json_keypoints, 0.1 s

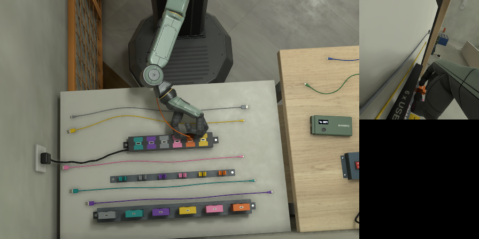R 596 -8 890, 93 -2 -37, 3 100 2, 10, tips 22 36 129, 24 77 130, 8 53 90, -14 49 80. Base. Camera 797 -62 2269, -20 2 -98, 6 100 0
{"arm": {"points": [484.3, -5.6, 935.0, 595.3, -23.0, 890.2, 596.2, 7.2, 890.7], "thumb": [22.2, 35.7, 128.7], "index": [23.5, 77.1, 130.4], "middle": [8.2, 52.9, 89.8], "ring": [-13.8, 48.5, 79.7]}, "base": [0.0, 0.0, 0.000]}

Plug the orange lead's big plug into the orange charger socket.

{"arm": {"points": [489.8, -5.3, 943.3, 598.0, -22.9, 892.2, 598.9, 7.7, 892.7], "thumb": [22.4, 35.8, 128.5], "index": [23.0, 77.2, 130.5], "middle": [8.2, 52.9, 90.0], "ring": [-13.8, 48.5, 79.8]}, "base": [-0.1, 0.0, 0.000]}
